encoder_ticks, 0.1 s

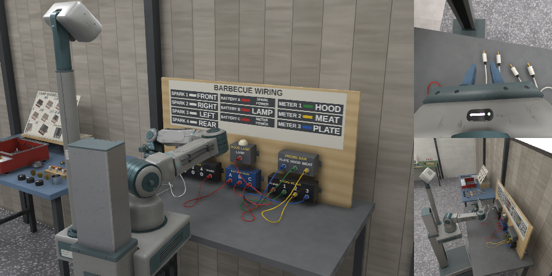R joints 24 84 84 104 -54 92 -108, 402 209 89, -54 -4 -84, -10 99 1, 32. Torso joints 550. Camera -1039 -737 773, 88 39 -27, 41 -91 -2
2317,3003,3007,3229,1433,3096,822,32,550

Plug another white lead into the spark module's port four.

2308,3012,2993,3234,1421,3085,819,32,550
